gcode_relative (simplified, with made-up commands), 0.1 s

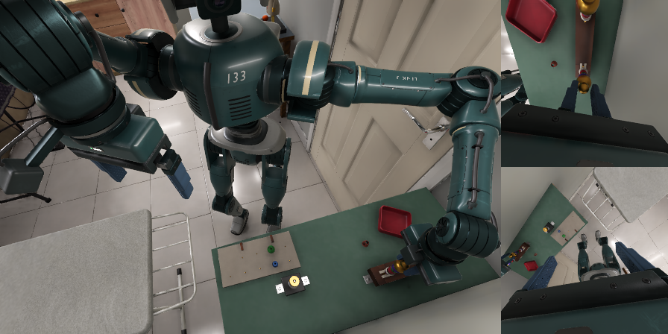R 415 25 1321, 0 0 -100, 0 -100 0, 110. L 330 523 994, 2 1 -100, 93 37 3, 24. Base. Camera 538 243 1609, -52 -22 -82, -29 96 -8

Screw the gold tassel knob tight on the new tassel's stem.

T2 G91 G1 X0.0 Y-0.1 Z0.0 A0.0 B0.0 C12.5 S24.3
